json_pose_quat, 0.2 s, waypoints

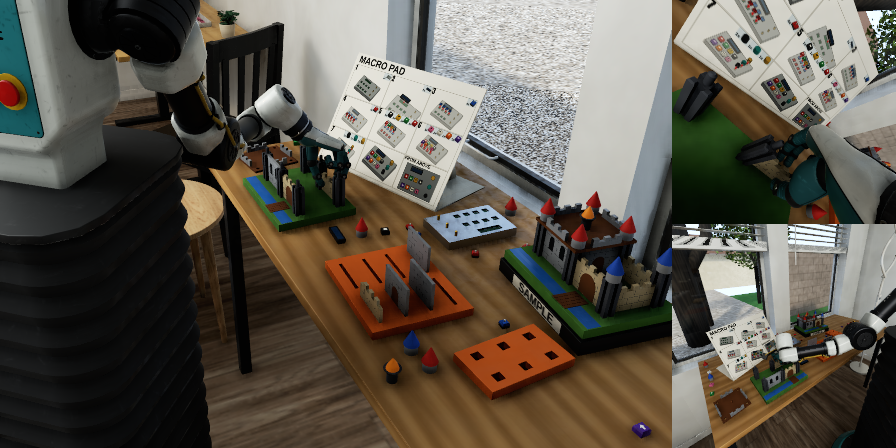R 578 -284 62, -16 -17 -97, 63 -77 3, 23, tips 15 27 125, 24 65 126, 6 66 125, -10 41 62, -22 39 57. Base. Camera -734 -655 728, 84 23 -50, 26 -97 0
{"arm": {"position": [0.578, -0.284, 0.062], "rotation": [0.053, 0.936, 0.332, -0.106], "gripper": 0.023, "thumb": [0.015, 0.027, 0.125], "index": [0.024, 0.065, 0.126], "middle": [0.006, 0.066, 0.125], "ring": [-0.010, 0.041, 0.062], "little": [-0.022, 0.039, 0.057]}, "base": [0.000, 0.000, 0.000]}

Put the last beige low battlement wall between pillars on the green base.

{"arm": {"position": [0.579, -0.284, 0.093], "thumb": [0.015, 0.028, 0.125], "ring": [-0.010, 0.041, 0.064], "little": [-0.021, 0.039, 0.060]}}
